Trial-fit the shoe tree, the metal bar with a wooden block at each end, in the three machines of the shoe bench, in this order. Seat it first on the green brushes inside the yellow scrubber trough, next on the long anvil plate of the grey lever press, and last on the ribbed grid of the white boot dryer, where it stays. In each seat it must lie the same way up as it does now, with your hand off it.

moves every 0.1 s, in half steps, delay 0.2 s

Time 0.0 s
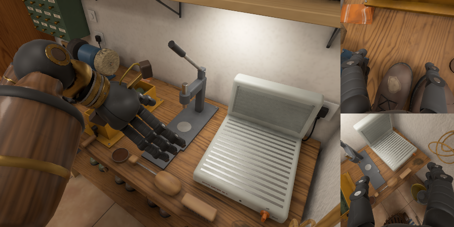C543 R496582327563574525533504406126t500425645i523574647m500574647r477574647e457568231 L374663478555584505466527410126t500576645i523426647m500426647r477426647e300649409

hold
R500494500e500496500 L500494500
R500482500e500484500 L500482500e500484500
R500468500e500468500 L500466500e500468500
R499454498e489434493 L499454498e501458502
R497444499e474394486 L497444499e501454504
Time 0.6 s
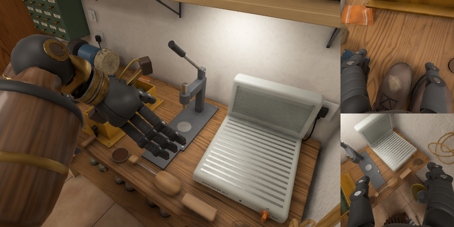C543 R496579327563574525533504406126t500425645i523574647m500574647r477574647e457566231 L374661478555584504466527410126t500576645i523426647m500426647r477426647e300647409

R497450499e484418491 L498450501e501456502
R498454501e495448498 L498456501e501458502
R501462502e503466501 L502464499e499460498
R503462501e503462501 L502460499e500460500
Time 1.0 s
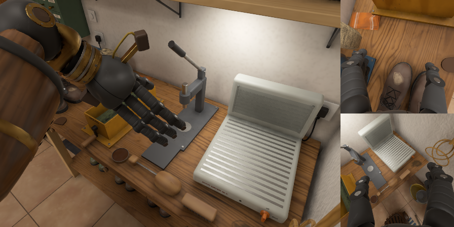C543 R496569327563573525533504406126t500425645i523574647m500574647r477574647e453549230 L374650478555584505466527410126t500576645i523426647m500426647r477426647e300638410

R500460500e503464501 L499460498e500460500
R497460499e505472502 L497460499e499460498
R497468499e524516513 L498470501e499462496
R500484500e522528513 L500484500e499476496
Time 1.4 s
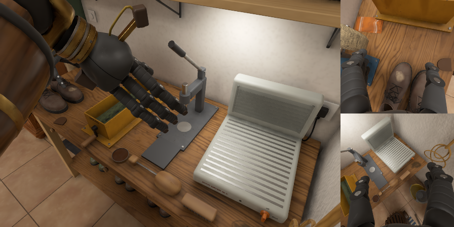C543 R496560327563574525533504406126t500425645i523574647m500574647r477574647e453541230 L374641478555584504466527410126t500576645i523426647m500426647r477426647e300629410

Re508512505
hold
hold
hold
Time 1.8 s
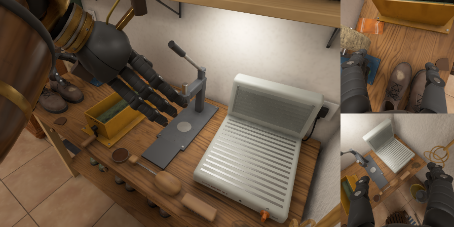C543 R496557327563574525533504406126t500425645i523574647m500574647r477574647e457543232 L374639478554584504466527410126t500576645i523426647m500426647r477426647e300624409

hold
R500500500
R499504504501498502500
R497510510504496505500 L500500500
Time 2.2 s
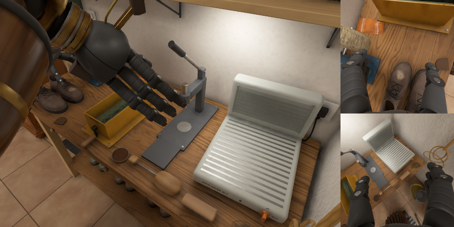C543 R496557327563573525533504406126t500425645i523574647m500574647r477574647e457543231 L374638478555584505466527410126t500576645i523426647m500426647r477426647e300624409

R493514517505494507500e506514504
R492520524506492511500e497494499
R489524527509492512500e503502503
R485528535512490515500e507520508
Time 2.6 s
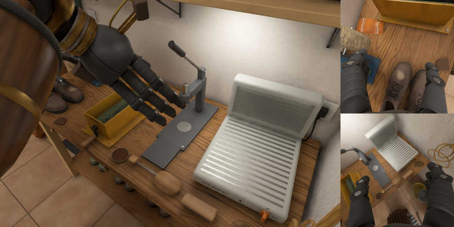C543 R495560330559575529536508407126t500425645i523574647m500574647r477574647e458546232 L374638478555584504466527410126t500576645i523426647m500426647r477426647e300624409

R483532540512488517500e507522508
R480536545514486521500e507526508
R475538549517486524500e510534509
R472538553520486527500e509536512
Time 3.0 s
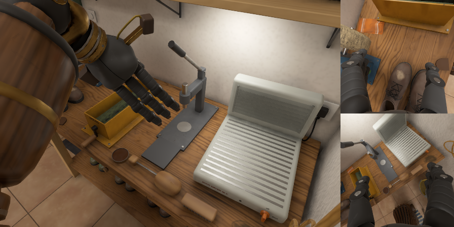C543 R491567338547579540541520411126t500425645i523574647m500574647r477574647e459548233 L374638478555584505466527410126t500576645i523426647m500426647r477426647e300624409

R469536556523486528500e508538510
R465536557526488531500e507538512
R463534558527488535500e506544511
R463532558530490536500e505546513
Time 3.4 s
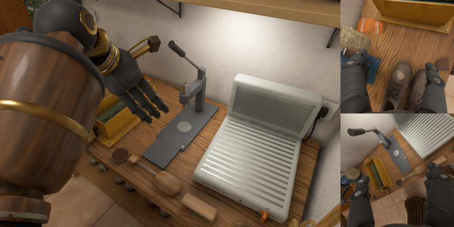C543 R485575350526579556544542421126t500425645i523574647m500574647r477574647e461555236 L374638478555584505466527410126t500576645i523426647m500426647r477426647e300624409

R466528559533494537500e502550510
R469524556536496540500e500550513
R473518554536500542500e496556506
R482516549537504544500
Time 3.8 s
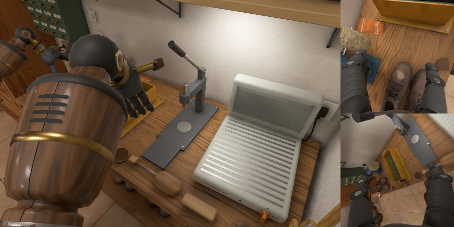C543 R476582363501567574532570436126t500425645i523574647m500574647r477574647e462565238 L374638478555584505466527410126t500576645i523426647m500426647r477426647e300624409

R491514546539508548500
R502516540539514550500
R513516531539520550500
R525516523537526550500
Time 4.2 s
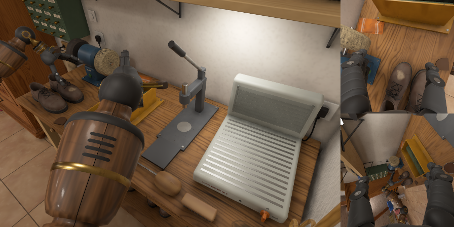C543 R473585374486541590501591459126t500425645i523574647m500574647r477574647e460579241 L374638478555584505466527410126t500576645i523426647m500426647r477426647e300624409

R533514516537528550500
R538510510537532550500
R537502504536534553500
R533492499537532555500
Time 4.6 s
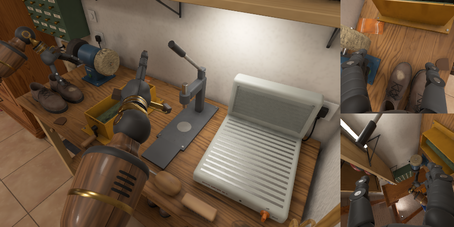C543 R479588379494510599460591489126t500425645i523574647m500574647r477574647e455592241 L374638478555584505466527410126t500576645i523426647m500426647r477426647e300624409

R530484494537532555500
R528480490537530557500
R528482483538530559500
R528488477536530559500
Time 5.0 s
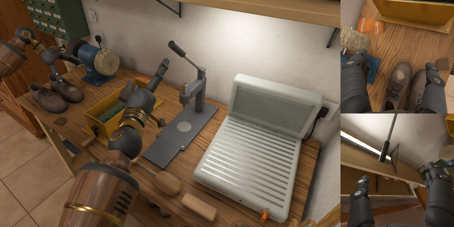C543 R487585378520485597428565525126t500425645i523574647m500574647r477574647e449602241 L374638478555584505466527410126t500576645i523426647m500426647r477426647e300624409

R528500473533530561500
R527514469531528561500
R522528467529528562500
R518540466526528561500
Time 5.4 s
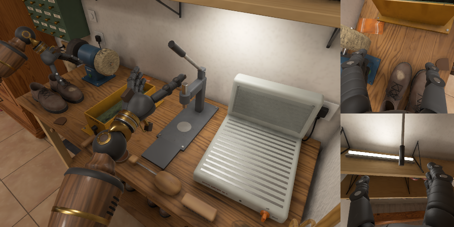C543 R494584373549478584417518553126t500425645i523574647m500574647r477574647e443611242 L374638478555584505466527410126t500576645i523426647m500426647r477426647e300624409

R513552466522528560500
R506560464520528561500
R502566465517530558500
R504572464511530554500
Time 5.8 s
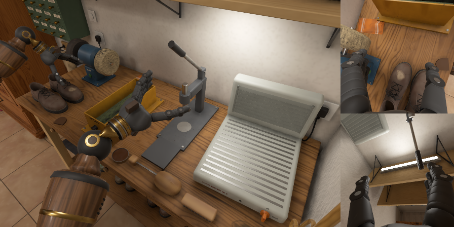C543 R498594365573492568433471568126t500425645i523574647m500574647r477574647e436619244 L374638478555584505466527410126t500576645i523426647m500426647r477426647e300624409

R504574464506530551500
R509576465502532546500
R514574467499534543500
R515574471495534538500
